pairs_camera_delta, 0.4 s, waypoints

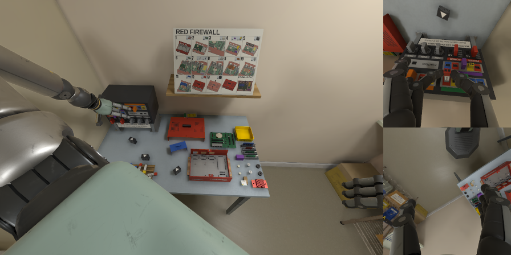R 410 176 279, 0 65 76, -83 -43 36, 126, tips 0 -75 145, 23 74 147, 0 74 147, -23 74 147. L -425 -83 780, 7 16 98, -100 -4 8, 10, tips 0 15 145, 23 -78 145, 0 -13 147, -23 -79 145. Base. Camera 1656, 0 -64 -76

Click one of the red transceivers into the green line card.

R: position x=+0 y=+0 z=+0 | L: position x=+1 y=-1 z=+0 rotation rx=+0.2 ry=+0.0 rz=+0.0 grip=-10 thumb thumb_x=+0 thumb_y=-7 thumb_z=-3 index index_x=+0 index_y=+0 index_z=+0 middle middle_x=+0 middle_y=+10 middle_z=-4 ring ring_x=+0 ring_y=+0 ring_z=+0 | base forward=+0 left=+0 turn_left=+0.0
